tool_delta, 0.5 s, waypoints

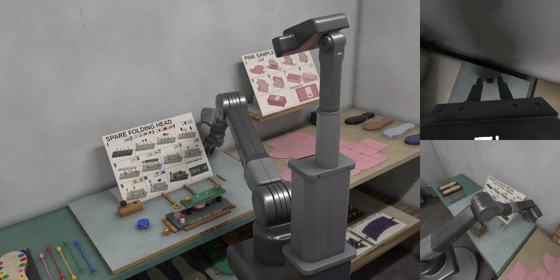R -65 855 1837, -35 91 24, 57 0 82, 33. Base. Camera 1699, -3 39 92, 100 7 0

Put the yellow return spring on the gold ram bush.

R501500514500500500500 B500500500
